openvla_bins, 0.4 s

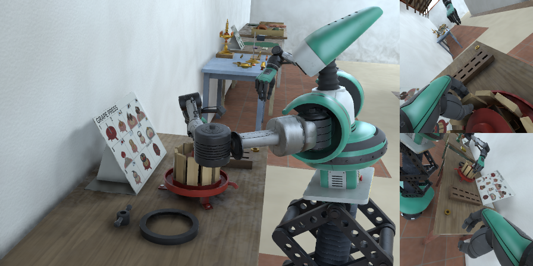R 311 -167 2070, -4 94 33, -63 23 -74, 28, tips 15 26 125, 23 69 125, 6 68 125, -10 40 66, -21 39 60. L 0 47 1586, -4 94 35, -24 33 -91, 16, tips 16 -35 125, 21 -66 126, 4 -65 126, -10 -40 67, -22 -39 60. Base. Camera 697, 4 -95 -32

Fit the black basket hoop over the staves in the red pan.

128 128 128 128 128 128 74 128 128 128 128 128 128 128 128 128 128 128 128 128 128 128 130 98 117 128 128 128 75 127 131 128 130 129 128 129 128 128 128 128 128 128 128 128 128 128 128
